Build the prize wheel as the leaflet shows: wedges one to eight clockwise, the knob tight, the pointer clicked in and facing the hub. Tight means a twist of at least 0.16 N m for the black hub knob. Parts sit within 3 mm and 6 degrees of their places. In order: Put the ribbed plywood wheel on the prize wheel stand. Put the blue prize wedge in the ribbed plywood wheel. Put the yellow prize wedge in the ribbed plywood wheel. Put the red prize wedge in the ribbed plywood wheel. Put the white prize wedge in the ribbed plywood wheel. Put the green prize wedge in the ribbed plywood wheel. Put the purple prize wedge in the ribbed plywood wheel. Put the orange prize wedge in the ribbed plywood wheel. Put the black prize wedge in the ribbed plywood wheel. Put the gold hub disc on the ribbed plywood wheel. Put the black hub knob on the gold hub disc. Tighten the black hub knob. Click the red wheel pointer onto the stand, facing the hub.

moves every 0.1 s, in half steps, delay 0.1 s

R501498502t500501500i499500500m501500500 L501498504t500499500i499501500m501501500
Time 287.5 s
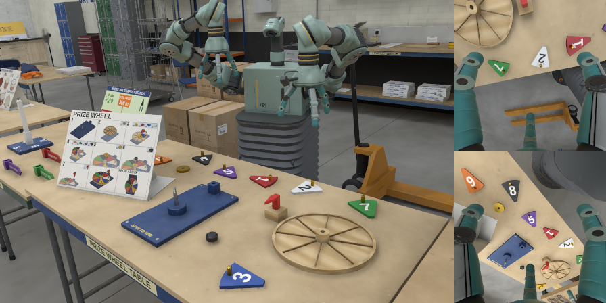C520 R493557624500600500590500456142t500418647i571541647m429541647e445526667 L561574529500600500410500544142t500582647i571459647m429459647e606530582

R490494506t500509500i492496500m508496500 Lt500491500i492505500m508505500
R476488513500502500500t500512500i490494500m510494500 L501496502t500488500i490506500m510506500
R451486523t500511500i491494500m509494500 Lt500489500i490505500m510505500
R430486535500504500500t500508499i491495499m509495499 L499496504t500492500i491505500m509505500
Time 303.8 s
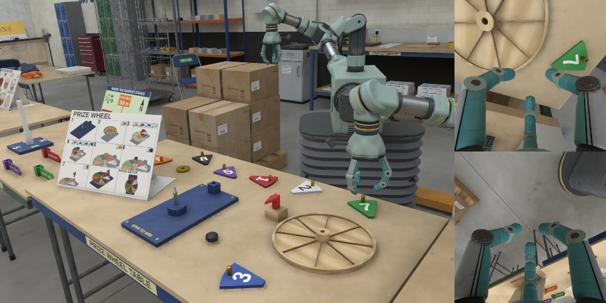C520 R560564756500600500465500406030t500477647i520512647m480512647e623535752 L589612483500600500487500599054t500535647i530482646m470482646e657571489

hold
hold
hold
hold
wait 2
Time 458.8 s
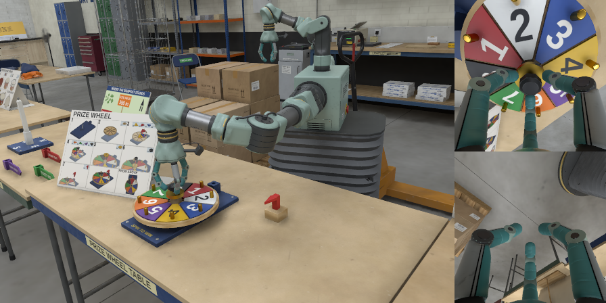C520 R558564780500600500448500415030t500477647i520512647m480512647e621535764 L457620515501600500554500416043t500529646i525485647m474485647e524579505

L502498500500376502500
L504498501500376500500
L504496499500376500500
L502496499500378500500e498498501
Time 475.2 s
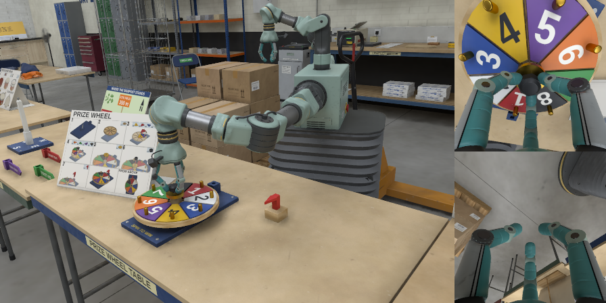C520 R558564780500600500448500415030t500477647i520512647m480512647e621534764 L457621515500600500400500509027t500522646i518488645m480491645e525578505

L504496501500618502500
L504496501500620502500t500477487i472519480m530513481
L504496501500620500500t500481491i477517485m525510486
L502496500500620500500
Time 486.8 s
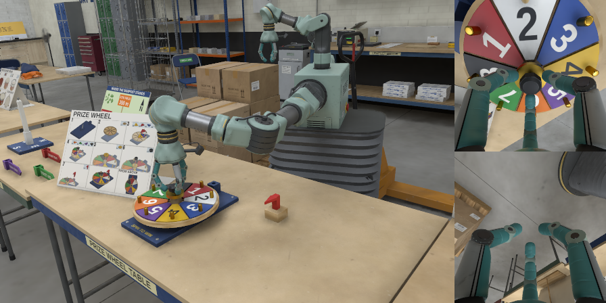C520 R558564780500600500448500415030t500477647i520512647m480512647e621534765 L457621515500600500547500412041t500529646i525486647m475486646e524580505

L502498500500502502500t500497500i496502500m502501500
L502498500500506502500t500496500m503502500
L502498500500508500500i496502500
L504498499500510500500t500496501i496502500m503502501
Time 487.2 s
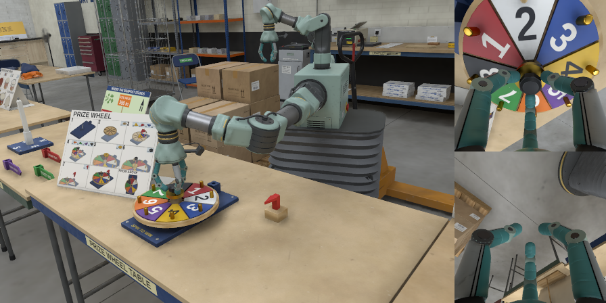C520 R558564780500600500448500415030t500477647i520512647m480512647e621534765 L457621515500600500544500410035t500526646i522488647m478487646e525579505

L504498501500516500500t500496500i496502500m503502500
L504498499500530500500t500501500m504502500
L502498500500562500500t500494498i493505497m507504497
L502498500500594500500t500483493i481513489m519510490
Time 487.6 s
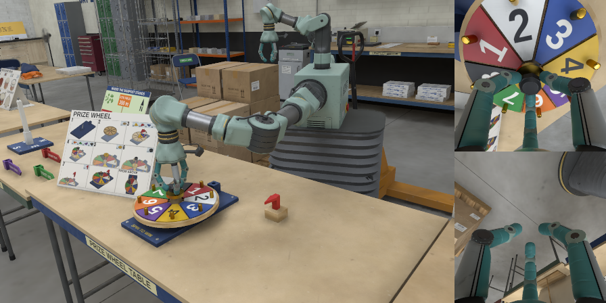C520 R559564780500600500448500415030t500477647i520512647m480512647e621534765 L457621515500600500532500405032t500525647i519487647m479489647e525579505

L502498500500614500500t500482492i479513487m521511488
L502498500500618500500
L502496500500620502500i479514487m521510489
L502496500500620502500i480514488m521509489
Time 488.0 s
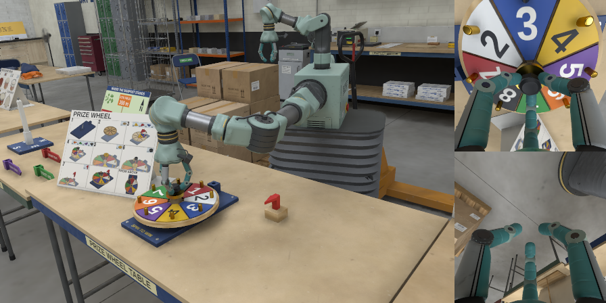C520 R558564780500600500448500415030t500477647i520512647m480512647e621534765 L457621515500600500463500407028t500522646i518487646m480491645e524579505

L502496500500622500500
L502496500500622500500
L502496500500622500500
L504496501500620502500t500482492i477516485m524510487
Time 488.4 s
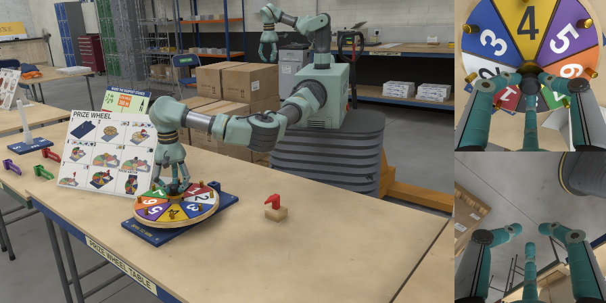C520 R558564780500600500448500415030t500477647i520512647m480512647e621534765 L457621515500600500408500460028t500522646i518487646m480490646e525578505

L504496501500620502500t500480490i474518482m526512484
L502496500500620500500t500481491i476517484m525511486
L502496500500622500500t500485493i480514488m521508489
L502496500500622500500
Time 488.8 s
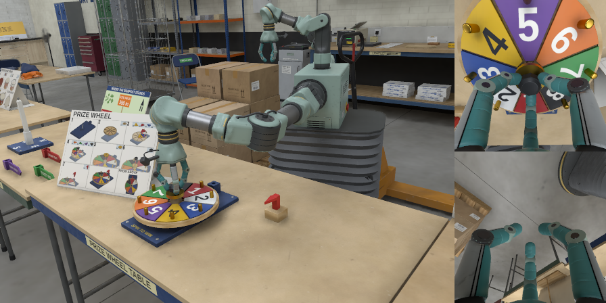C520 R558564780500600500448500415030t500477647i520512647m480512647e621534765 L457621515500600500406500535028t500522646i518487646m480491645e525578505

L502496500500622500500t500484492i479516486m523508488
L502496500500616500500t500482491i478519484m527508485
L504496501500594500500t500480490i478523483m532507483
L504496501500484500500t500479489i478525482m534505482
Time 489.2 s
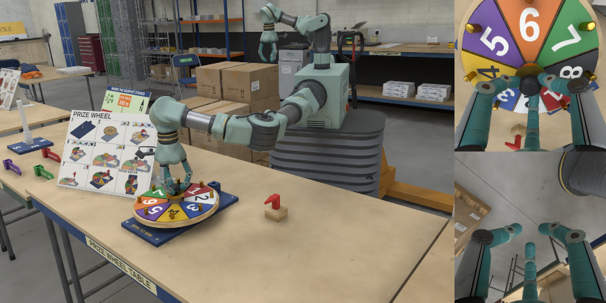C520 R558564779500600500448500415030t500477647i520512647m480512647e621534765 L457622515500600500454500589028t500521645i513483645m477496645e525578505

L504496501i481528482m536501482
Li482529482
hold
hold
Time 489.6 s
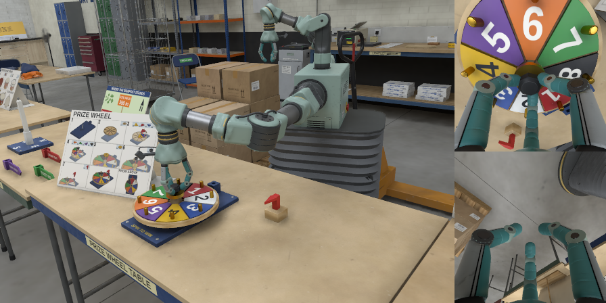C520 R559564780500600500448500415030t500477647i520512647m480512647e621534765 L457622516500600500441500581027t500521645i517485646m480493645e525578505

L500496498500522502500m533503482
L500496498500538502500
L500496498500534500500
Li479529481m535500482
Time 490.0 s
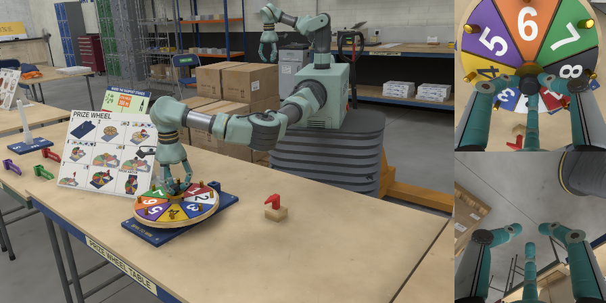C520 R558564780500600500448500415030t500477647i520512647m480512647e621534765 L457622515500600500453500589027t500521645i515483646m478495645e525578505

L502496499500508500500
Lt499480490i482531481m536497482
hold
Lt499485493i483524486m529498487
Lt500495498i494507497m509501497
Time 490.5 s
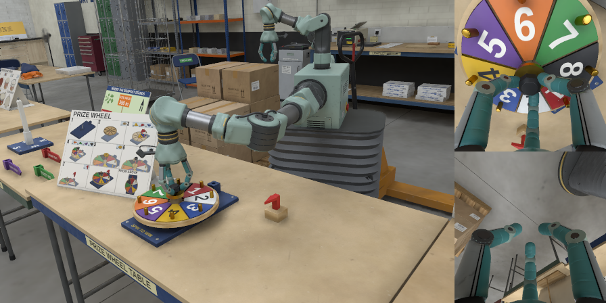C520 R558564780500600500448500415030t500477647i520512647m480512647e621534765 L457622515500600500455500589027t500521645i515483646m478495645e525578505

L502494500t500501500i501500500m499500500
L502494500t500502500i502499500m499499500
L502492500t500503500i504499500m499497500
L502484500t500504500i504499500m498497500
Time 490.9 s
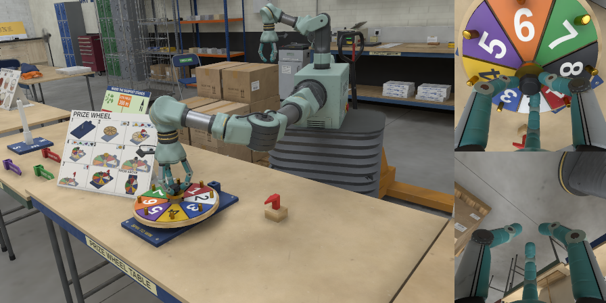C520 R558564780500600500448500415030t500477647i520512647m480512647e621534765 L457621515500600500456500590033t500523646i516481646m475495646e525578505

L504478501t500510500i512498500m493491500
L506472499500496500500t500509501i512500501m493489501
L508468500500488500500t500507501m496491501
L519466498500472500500i505501501
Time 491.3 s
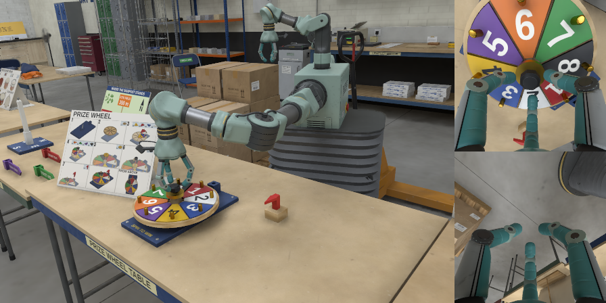C520 R558564780500600500448500415030t500477647i520512647m480512647e621534765 L457617515500600500454500589052t500533646i527481646m469484646e524577505

L534468496500456500500i503501500
L553474492500440500500t500501500
L566478491500430500500
L575484489500424500500
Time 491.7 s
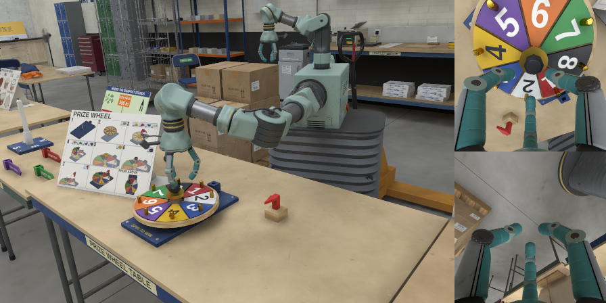C520 R558564780500600500448500415030t500477647i520512647m480512647e621534765 L465612514500600500427500568054t500535647i530482647m469483647e531573501

L577488490502422500500
L577490490502422500500
L574492491502422500500e569488479
L574494491500422500500
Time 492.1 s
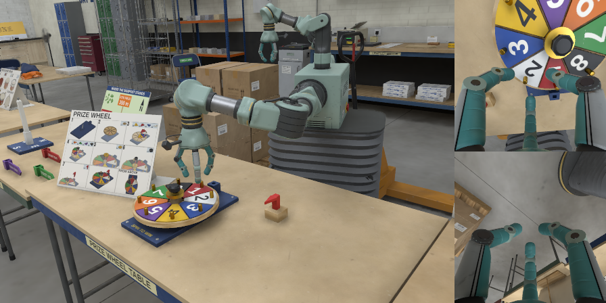C520 R559564780500600500448500415030t500477647i520512647m480512647e621534765 L477610512499600500405500531054t500535647i530482646m469483647e542568497

L575496489500422500500
L575496489500422500500
L575496489500422500500e564510489
L577498490502420499500
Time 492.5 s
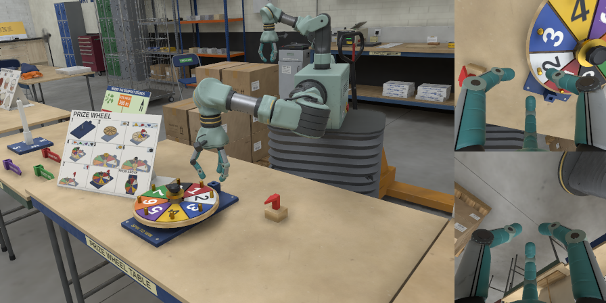C520 R559564780500600500448500415030t500477647i520512647m480512647e621534765 L491610511499600499402499481054t500535647i530482646m469483647e556567494

L575500489502420499500
L575500489500422500500
L575500489500422500500
L575502489500422500500e568522500
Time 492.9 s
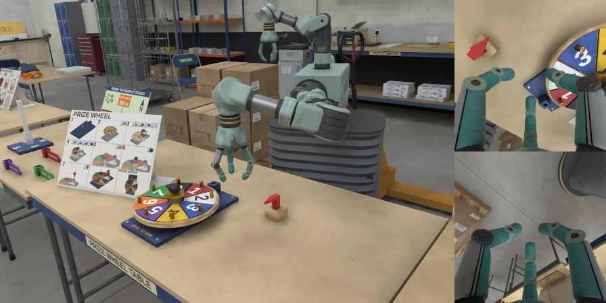C520 R558564780500600500448500415030t500477647i520512647m480512647e621534765 L504610509499600499423499436054t500535647i530482646m469483647e569570493

L575506489500422498500e561528502
L574508491500422498500e565522505
L572512491500422500500e572514509
L570516490500424500500e571518511
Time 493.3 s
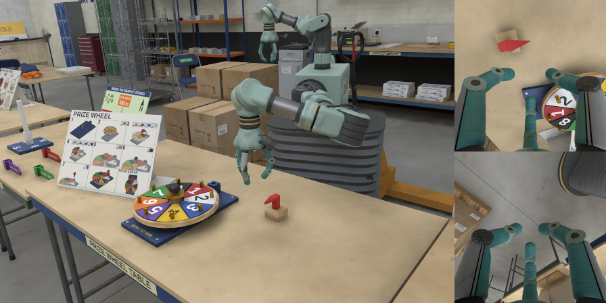C520 R559564780500600500448500415030t500477647i520512647m480512647e621534765 L518612507500600499464499407054t500535647i530482646m469483647e582574493

L568522490500426500500
L558526491500434498500e554526513
L547528493500442498500e546518513
L532530495500456500500
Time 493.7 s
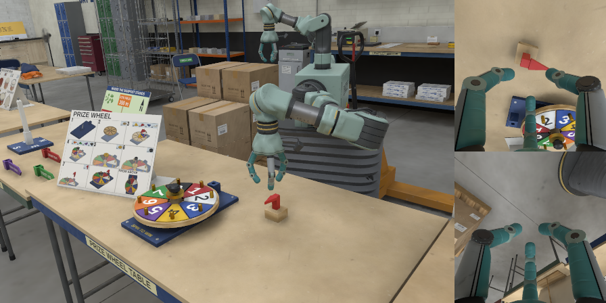C520 R559564780500600500448500415030t500477647i520512647m480512647e621534765 L529616505500600499509499400054t500535647i530482646m469483647e594578496

L523532497500470500500
L513526497500484500500
L507516498
hold
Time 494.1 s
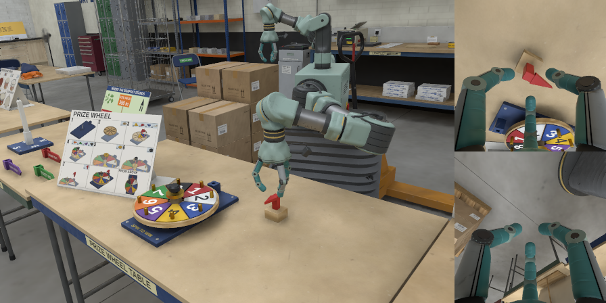C520 R559564780500600500448500415030t500477647i520512647m480512647e621534765 L533622505500600499527499404054t500535647i530482646m469483647e600582497

L502502499
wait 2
L502498500
L502500500t500496500i497502500m504502500
L503514505502498500500t500488500i490506500m511505500
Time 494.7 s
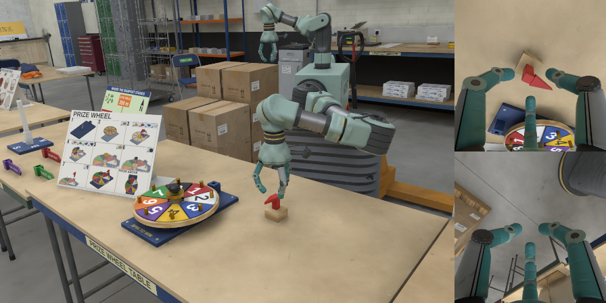C520 R559564780500600500448500415030t500477647i520512647m480512647e621534765 L533622504500600499527499404054t500535647i530482646m469483647e600583498

L503528505t500488500i490506500m511506500
L503538505t500488500i490506500m511506500
L501538502500498502500t500489500i490506500m511506500
L502530500t500496499i495503498m505503498
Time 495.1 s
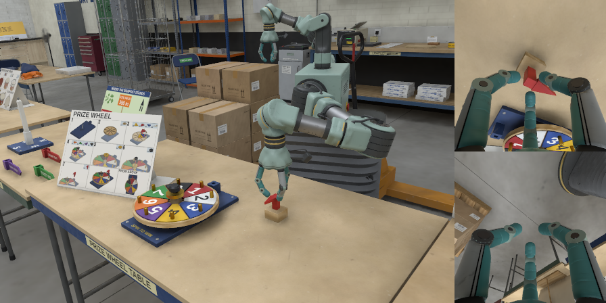C520 R559564780500600500448500415030t500477647i520512647m480512647e621534765 L533627505500600500528500404031t500523647i521488647m480488647e601586498

L502520500t500486493i483510490m518511489
L502510499t500479486i474515480m527516479
Lt500482489i479512485m523513484
Lt500481489i479512486m524514483
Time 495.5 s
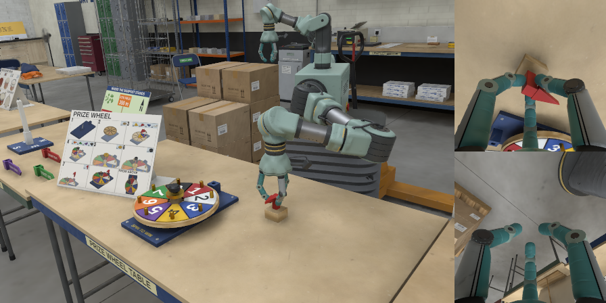C520 R559564780500600500448500415030t500477647i520512647m480512647e621534765 L533631505500600499529500404015t500516645i513492643m486492644e601589499

Lt500479487i476514483m527516480
Lt500477485i474516480m530518476
hold
Lm529518476
Li474515480
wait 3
L500498500
L500488500
L502478500t500479487i477514483m526518479
